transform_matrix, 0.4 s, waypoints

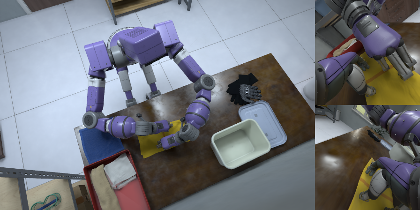R 493 22 21, 0 3 -100, 2 100 3, 61, tips 15 9 124, 24 85 125, 6 85 125, -10 40 66. L 586 19 21, 0 -2 -100, 2 100 -2, 61, tips 15 -9 124, 24 -85 126, 7 -85 126, -10 -40 66. Base. Camera 768 -96 1200, -33 11 -94, 33 94 0
right matrix: -1.000 0.019 -0.001 0.493 0.019 0.999 0.029 0.022 0.002 0.029 -1.000 0.021; gripper: 0.061; thumb: 0.015 0.009 0.124; index: 0.024 0.085 0.125; middle: 0.006 0.085 0.125; ring: -0.010 0.040 0.066
left matrix: -1.000 0.017 -0.001 0.586 0.017 1.000 -0.023 0.019 0.001 -0.023 -1.000 0.021; gripper: 0.061; thumb: 0.015 -0.009 0.124; index: 0.024 -0.085 0.126; middle: 0.007 -0.085 0.126; ring: -0.010 -0.040 0.066
base: 0.000 0.000 0.000

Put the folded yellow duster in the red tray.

right matrix: -1.000 0.020 0.000 0.493 0.020 0.999 0.030 0.022 0.001 0.030 -1.000 0.017
left matrix: -1.000 0.016 0.000 0.586 0.016 1.000 -0.023 0.019 0.000 -0.023 -1.000 0.017
